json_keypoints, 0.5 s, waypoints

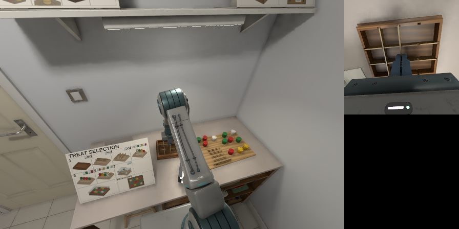R 597 -1 67, 6 -1 -100, -11 -99 0, 1. Base. Head -14 40. Camera 6 130 855, 74 -19 -64, -24 -97 0
{"arm": {"points": [590.5, -0.3, 186.4, 598.4, 9.2, 66.5, 596.1, -12.2, 66.6]}, "base": [0.0, 0.0, 0.000], "head": [-0.245, 0.698]}

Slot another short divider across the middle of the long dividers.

{"arm": {"points": [589.1, 0.2, 176.1, 596.8, 9.2, 56.3, 594.6, -11.1, 56.3]}}
